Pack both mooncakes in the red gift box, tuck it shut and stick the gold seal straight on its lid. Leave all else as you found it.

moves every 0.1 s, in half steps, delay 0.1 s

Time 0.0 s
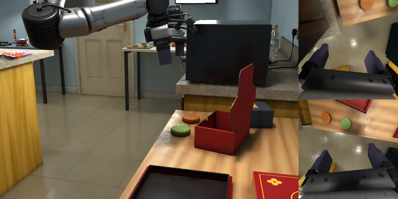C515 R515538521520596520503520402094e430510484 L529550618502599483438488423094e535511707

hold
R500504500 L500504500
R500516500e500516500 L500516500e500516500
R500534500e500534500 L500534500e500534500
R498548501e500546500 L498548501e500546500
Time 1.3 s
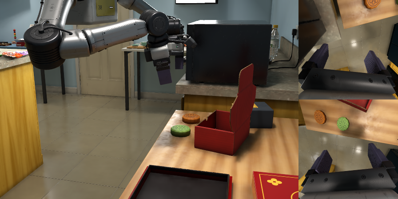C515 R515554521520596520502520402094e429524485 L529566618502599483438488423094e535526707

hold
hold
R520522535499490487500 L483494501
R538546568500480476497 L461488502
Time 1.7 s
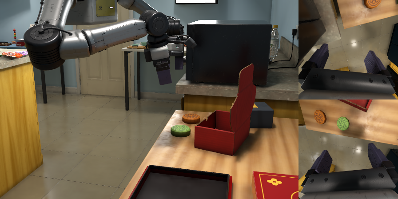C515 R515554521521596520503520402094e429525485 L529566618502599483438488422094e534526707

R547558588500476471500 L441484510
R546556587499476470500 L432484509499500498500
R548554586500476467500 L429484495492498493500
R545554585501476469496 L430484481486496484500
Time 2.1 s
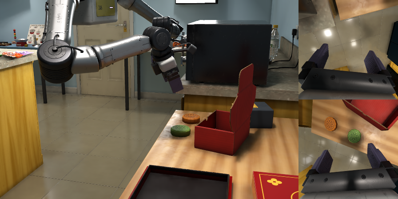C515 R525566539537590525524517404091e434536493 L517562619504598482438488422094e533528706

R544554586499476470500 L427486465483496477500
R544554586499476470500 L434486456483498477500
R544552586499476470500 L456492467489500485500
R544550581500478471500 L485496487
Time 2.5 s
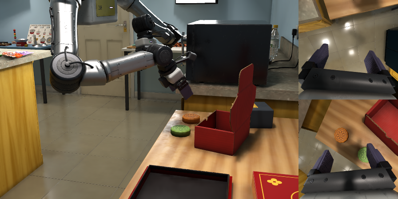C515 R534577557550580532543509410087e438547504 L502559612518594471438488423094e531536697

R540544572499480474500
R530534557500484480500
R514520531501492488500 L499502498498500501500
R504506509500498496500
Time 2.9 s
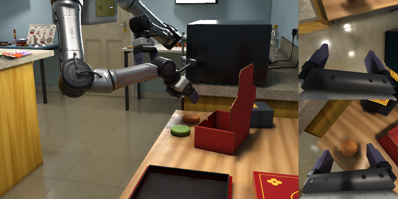C515 R542586570558571539556501417087e442554514 L502559611519594471438489423094e530537694

hold
hold
hold
hold
R513532509
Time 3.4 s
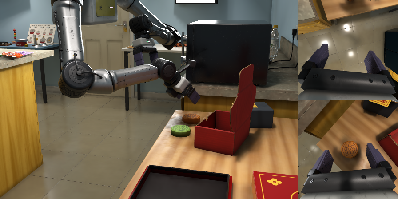C515 R542586571559571539556500417087e442555515 L502559611519593470438488423094e530537695

R527566521500500500497
R532580527
R528574522
R516562510500500500500
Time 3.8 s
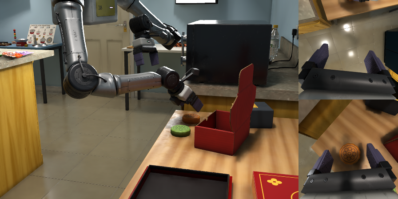C515 R547597574559571540556500417087e446557521 L502559611519593470438488423094e530537695

R506548504 L500500500
R500526500500500500497
R500510500
R500500500500500500497
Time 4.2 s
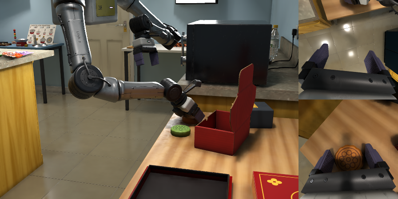C515 R549607576558571540556500417081e448559525 L502559611519593470438488423094e530537695

hold
R500500500500500500497
hold
R500500500500500500497
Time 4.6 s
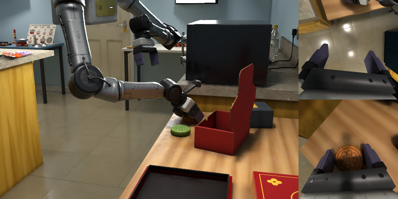C515 R549607576559571540556500417075e448559525 L502559611519593470438488423094e530537695

hold
R500500500500500500497
hold
R501500497500500500497
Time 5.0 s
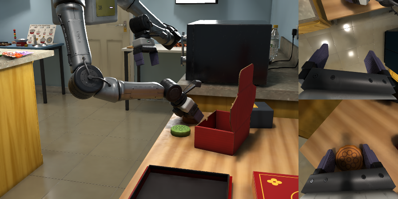C515 R549607576559571540556500417069e448559525 L502559611519593470438488423094e530537695

hold
R500500500
hold
R500500500500500500497
R500500500
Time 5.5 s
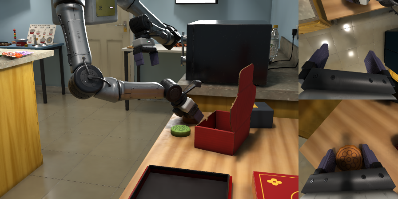C515 R549607576558571540556500417067e448559525 L502559611519593470438488423094e530537695

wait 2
R497476499
R493450494
R483428486
R477424478500498500500
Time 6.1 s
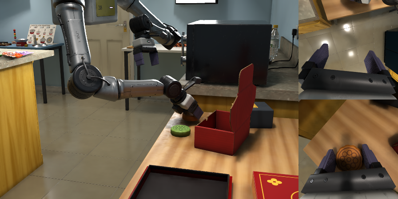C515 R548602575559571540556500417067e447558524 L502559611519593470438488423094e530537695

R492432459500492500500
R522446442500482500500
R550458427500476500500
R564468418500474500500
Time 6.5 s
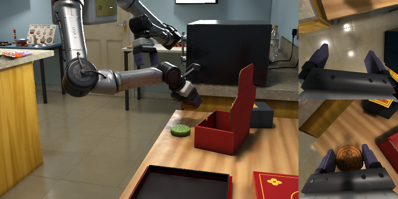C515 R547588567556571543561500421067e447552513 L501559611519593470438488423094e530537695

R569476416501472502500
R569480416501472502500
R570488417500470500500
R565498422499470498500
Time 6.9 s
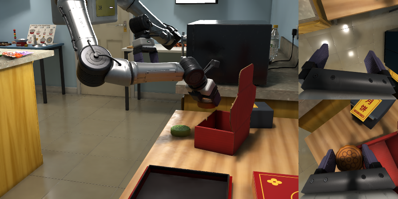C515 R561583550546571553575501434067e461541505 L502559611519593470438488423094e530537695

R557502432499478498500
R545504444499486498500
R524504467500492500500
hold
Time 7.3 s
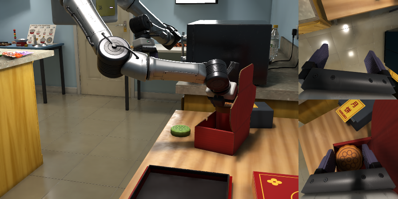C515 R573583535537571560585500448067e475535508 L502559611519593470438488423094e530537695

hold
hold
R501524502
R499550503
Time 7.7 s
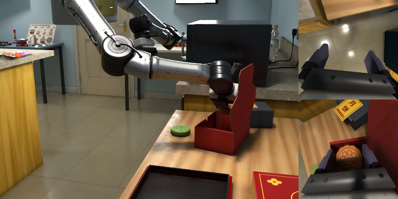C515 R574583534536571561586500449067e477534509 L502559611519593470438488423094e530537695

R498568505
R499572503
R500568500
R502558499
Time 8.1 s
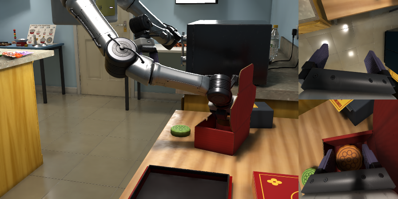C515 R574596534536571561586500449067e480537515 L502559611519593470438488423094e530537695

R502542499
R500528500499500498513
R500514500
R499506498
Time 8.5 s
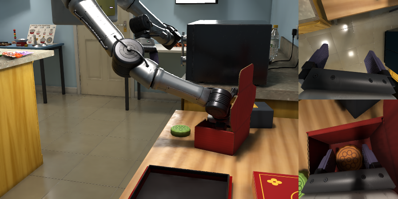C515 R574605534536570561586500449067e484538521 L502559611519593470438488423094e530537695

hold
hold
hold
R500472500
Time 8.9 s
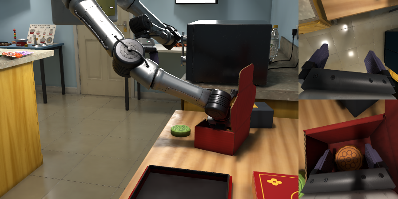C515 R574606534536570561586500449080e485538522 L502559611519593470438488423094e530537695

R500440500
R499412498
R495404498499500503503e468484449
R475424498488498508500e463484449
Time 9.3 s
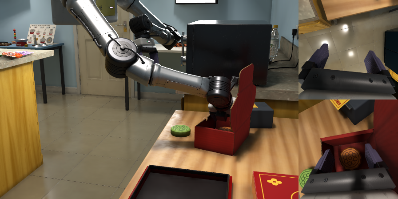C515 R574593534536571560586500449080e480537514 L502559611519593470438488423094e530537695

R450454496477500513504
R423478496470500516500
R405486495468500517500
R395494495469500519500
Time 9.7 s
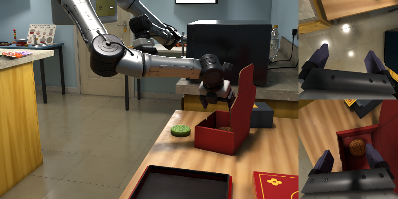C515 R562583533529583547586499449084e470533503 L502559611519593470438488423094e530537695

R391502497470500520504
R393512496470500520500
R397520496470500520500
R411522497475500518500
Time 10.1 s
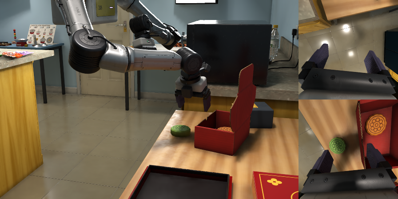C515 R539584533517595526586499449088e457529492 L502559611519593470438488423094e530537695

R428520497480500514500
R460512499
R487504500497500503500
hold
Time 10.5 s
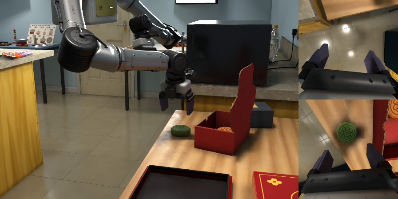C515 R527587532510598515586499449088e451527489 L501559611519593470438488423094e530537695

hold
R509532516
R519564531500500500497
R523580540
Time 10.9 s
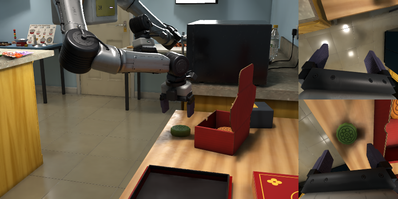C515 R528592534509598515586500449088e451528490 L501559611519593470438488423094e530537695

R519576533
R513564518
R505548506500500500497
R501528502
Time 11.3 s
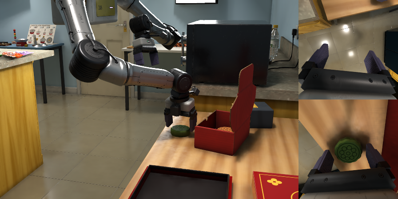C515 R532606540509598515586500449082e457537499 L502559611519593470438488423094e530537695

R498510501499500498497
hold
R499498498500500500497
hold
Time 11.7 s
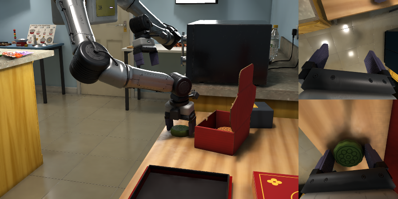C515 R531609540509598515586500449076e457538500 L502559611519593470438488423094e530537695

R502500499500500500497
hold
R500500500500500500497
hold
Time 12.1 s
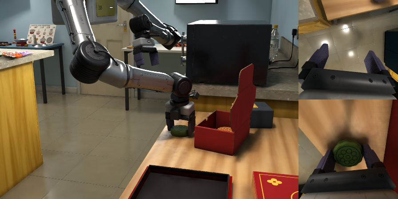C515 R531609540509598515586500449070e457538500 L502559611519593470438488423094e530537695

R500500500500500500497
hold
hold
R500500500500500500497
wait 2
R499476498
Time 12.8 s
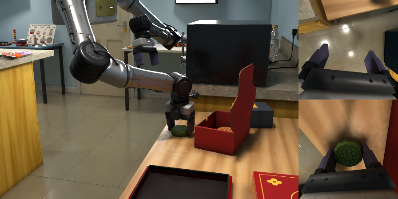C515 R531609540509598515586500449067e457538500 L502559611519593470438488423094e530537695

R495448494
R490428478500500500497
R489422466
R511428457
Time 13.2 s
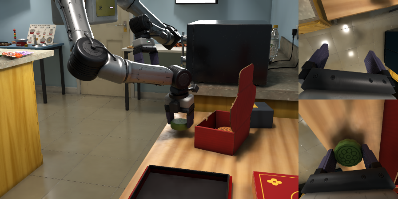C515 R530600538509598515586500449066e455534496 L502559611519593470438488423094e530537695

R544438451
R575450448
R590462448
R598476449
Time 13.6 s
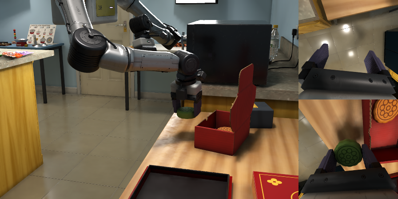C515 R538587528509598515586500449066e458527492 L502559611519593470438488423094e530537695

R596488450
R586500456
R569510464
R539510480
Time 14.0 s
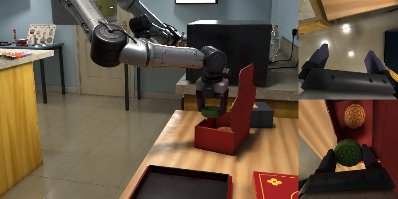C515 R557584517509598516586501449066e473525498 L502559611519593470438488423094e530537695

hold
hold
hold
R502524499
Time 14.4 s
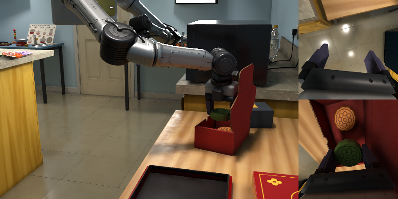C515 R562585515509598515586500449066e478524501 L501559611519593470438488423094e530537695

R502550499
R498568501
R498570501
R500566500
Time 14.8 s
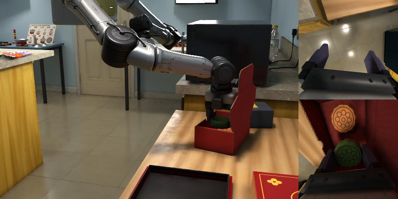C515 R562593515509598515586500449066e479527504 L502559611519593470438488423094e530537695

R501558502
R500544500
R499530498500498500514
R499514498
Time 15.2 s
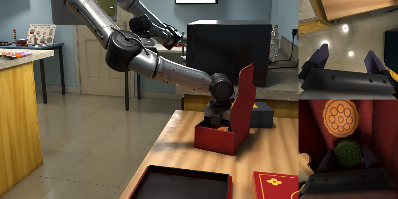C515 R562606515509598515586500449066e482531510 L502559611519593470438488423094e530537695

R500504500
hold
hold
hold
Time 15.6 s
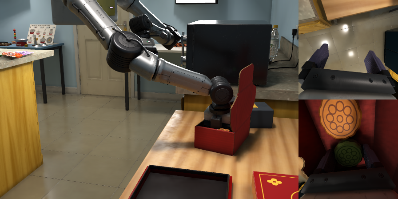C515 R562608515509598515586500450075e482532511 L502559611519593470438488423094e530537695

hold
hold
R502472499
R502444499
R502416499e481480463
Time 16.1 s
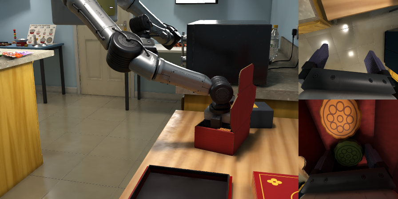C515 R562606515509598515586500450080e482531510 L502559612519593470438488423094e530537695

R499408503502500499480
R496422524508498494500
R493446547517496490460
R486472575524496489460
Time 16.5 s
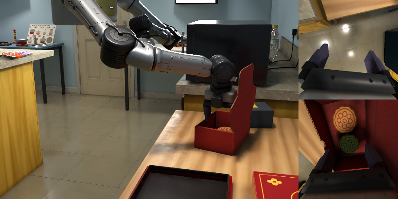C515 R562588516511598517587499450080e477527502 L502559611519593470438488423094e530537695

R483488587522500490460
R483504583513502494464
R486512566504504498500
R491510537
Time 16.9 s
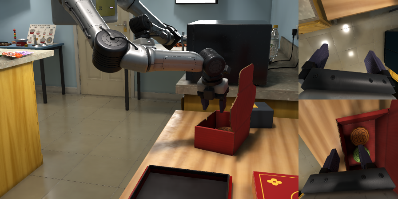C515 R559585533517594530587500450046e472530501 L502559611519593470438488423094e530537695

R495504513
hold
hold
hold
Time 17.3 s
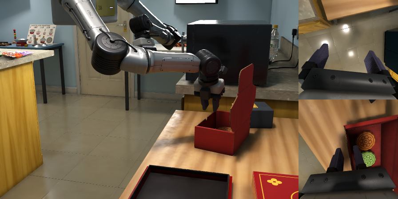C515 R558586537517594530586500449028e472532502 L502559611519593470438488423094e530537695

hold
hold
R507534510498500501496
R514564520
R512568525500500500494
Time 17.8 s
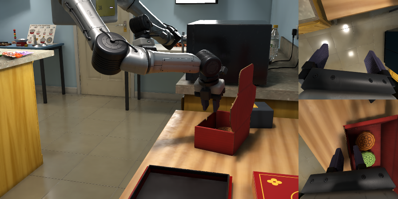C515 R558588538517594529586500449028e472533503 L502559611519593470438488423094e530537695

R507546516
R502524505
hold
R501502502
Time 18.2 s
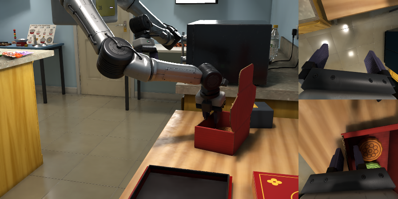C515 R560599541517594529586500449028e475536509 L502559611519593470438488423094e530537695

R500500500500500500494
R500500500
R500500500500500500494
hold
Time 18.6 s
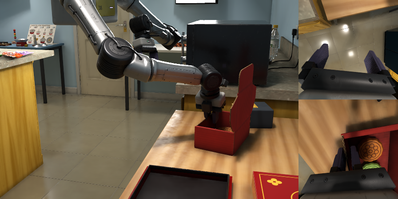C515 R560599541517594529586500449017e475536509 L502559611519593470438488423094e530537695

R500500500500500500497
hold
R500500500500500500497
hold
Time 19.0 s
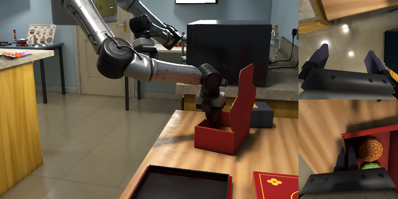C515 R560599542517594529586500449006e475536509 L502559611519593470438488423094e530537695

hold
hold
R486500513500504500500
R470500527500508500504
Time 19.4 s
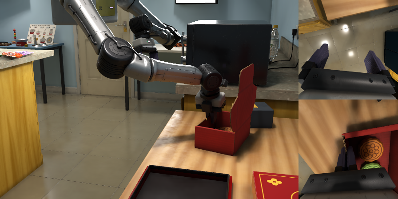C515 R560599542517594529586500449003e475536509 L502559611519593470438488423094e530537695

R460500534500510500500
R460500532500510500500
R460500532501510502500
R460500532501510502500
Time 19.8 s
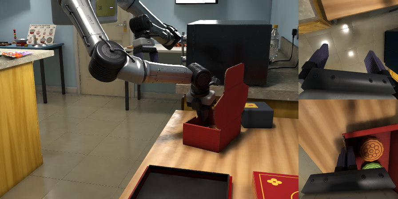C515 R552599548520594528582500443003e469539507 L502559611519593470438488423094e530537695

R460500532500510500500
R460500534500510500500
R460500534500510500500
R463498530500508500523
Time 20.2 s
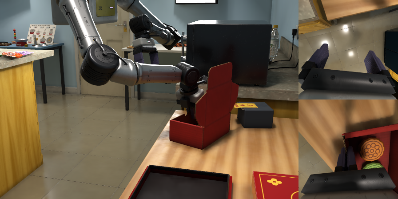C515 R544599555522594526578500437003e463541506 L502559611519593470438488423094e530537695

R477498517501506502500
R492500506
hold
hold
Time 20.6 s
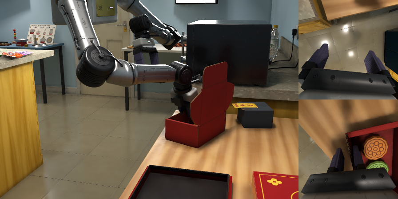C515 R540599559522594526576500434026e460542506 L502559611519593470438488423094e530537695

hold
R494470492
R486438484499502498500e484482474
R483412481498502496500
R481402487498502496500
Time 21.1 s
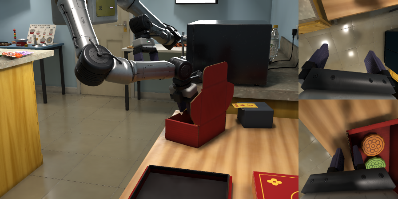C515 R539593557523594525575500434026e458540503 L502559611519593470438488423094e530537695

R483396492499502494500
R484394499499502494500
R483394501498502495500
R484394503498502495500
